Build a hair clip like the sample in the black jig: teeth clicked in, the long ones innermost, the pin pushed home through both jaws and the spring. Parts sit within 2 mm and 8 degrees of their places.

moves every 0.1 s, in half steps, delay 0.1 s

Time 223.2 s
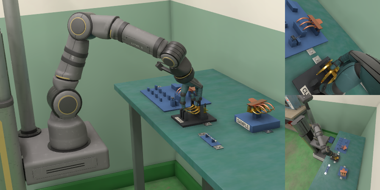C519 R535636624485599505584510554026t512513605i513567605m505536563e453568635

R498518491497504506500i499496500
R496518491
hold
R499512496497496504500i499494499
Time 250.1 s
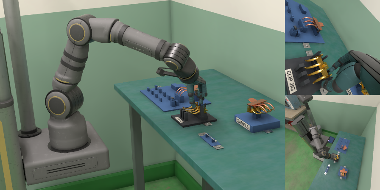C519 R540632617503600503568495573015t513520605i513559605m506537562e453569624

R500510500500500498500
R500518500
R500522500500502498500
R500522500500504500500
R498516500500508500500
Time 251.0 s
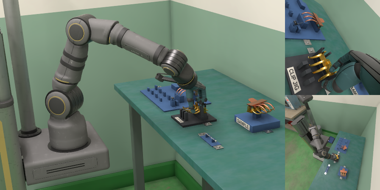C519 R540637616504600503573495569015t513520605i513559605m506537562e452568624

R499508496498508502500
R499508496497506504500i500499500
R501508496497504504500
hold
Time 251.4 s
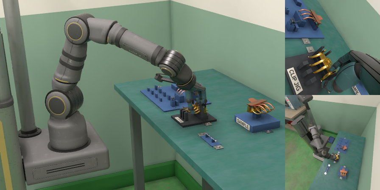C519 R539638616504600503576495565015t513520605i513560605m506537562e451568624

hold
hold
R499508496498502502500i500497500
R499510494497504504500
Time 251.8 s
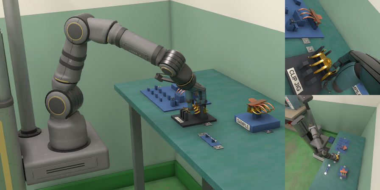C519 R539638616503600502577496564016t513520605i513560605m506537562e451568625

R498514491497506504500
R498516491497506506500i500496499
R498518491497506506500
R498518489i499494499
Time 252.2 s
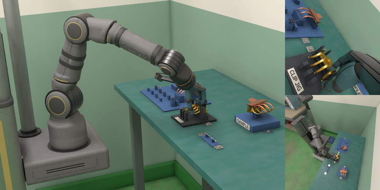C519 R539638616502600502578497562016t513520605i513562605m506537562e451568625

hold
R500518490497502504500i499492500
Ri500491500
Ri500490499
Ri500490499
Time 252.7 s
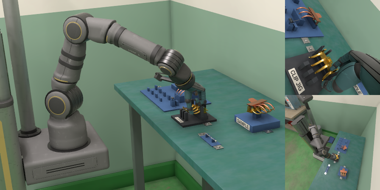C519 R539638616502600501579497561017t513520605i513562606m506537562e451568625

Ri500489499
hold
R498518487i500488498
R500516490497500504500
R503510494500496502500i500487498
R505506497500490500500i501487498
R506500499502486498500i501487498
R504496499502484498500i501488497
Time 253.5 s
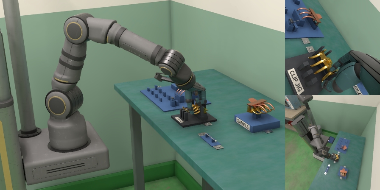C519 R539638616503600502577496563015t513520605i512560606m506537562e451568625

R502490498502486498500
R500488498500488498500
hold
Ri501494499
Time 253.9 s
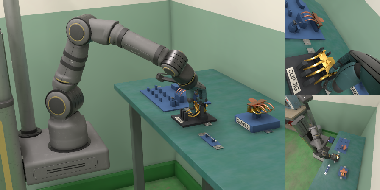C519 R540637617504600504572495569013t513520605i513554605m506537562e453569624

Ri499505501
Ri499509502
Ri499510502
hold
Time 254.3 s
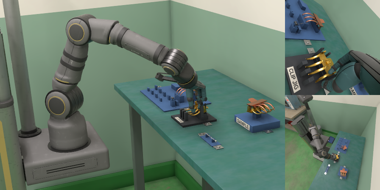C519 R540636616504600503571495570012t513520605i513553604m506537562e453569624

hold
R502500502
hold
hold
R502486502500496500500
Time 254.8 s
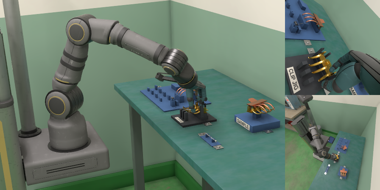C519 R540636617504600503571495571015t513520605i513559606m506537562e453569624

R502474502
R500472508500510500500
R498480512500528500500
R495490517500540500500
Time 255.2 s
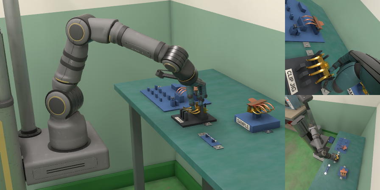C519 R540633617504600503570495571015t513520605i513559606m506537562e452568624

R492494521500546500500
R491494527500548500500
R491492529500548500500
R488492530500548500500
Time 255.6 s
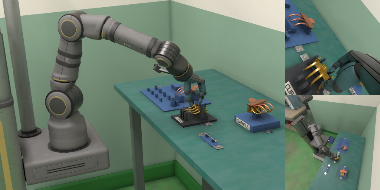C519 R539632620505600502585495552015t513520605i513559606m506537562e445566628

R488492532500548500500
R488492530500548500500
R490494531500548500500
R492494529502548500500
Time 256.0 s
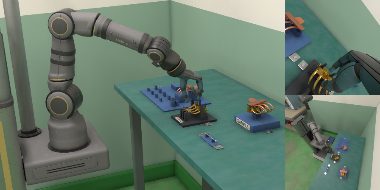C519 R537630625505600501596495526015t513520605i513559606m506537562e437564631

R493498527502546500500
R494502519502544500500
R497510514500540500500
R499514508500528500500
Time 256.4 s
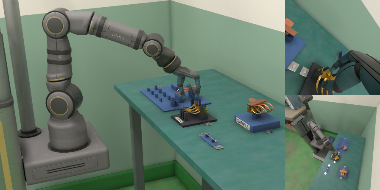C519 R536630630505600500600495500015t513520605i513559606m506537562e432564633

R501516504
R500520500
R500524498
R500524500
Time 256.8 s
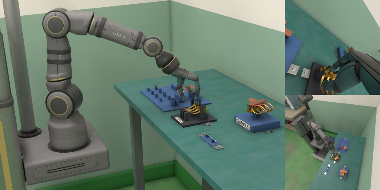C519 R535632631505600499599495488015t513520605i513559606m506537562e432564634

R502520500500498500500
R500516500500492500500
R498512500500486500500
R498508498500484500500
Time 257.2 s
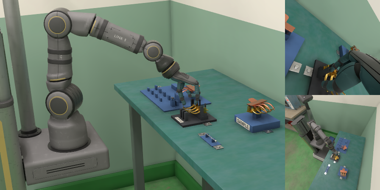C519 R535636631505600499599495489015t513520605i513559606m506537562e433564634

R498506498500486500500
Ri500499500
R500504500
hold
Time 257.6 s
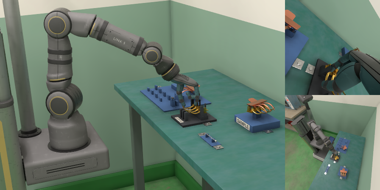C519 R535637631505600500600495498015t513520605i512560606m506537562e433564633

hold
R500502500500496500500
R498500498500494500500
R498502498500494500500i501498499
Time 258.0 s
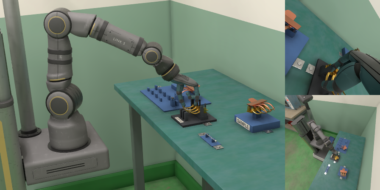C519 R535637631506600500600494499015t513520605i512559606m506537562e433564633

R498504500500494502500
hold
R498506502499496504500i500498500
R498508502501496504500
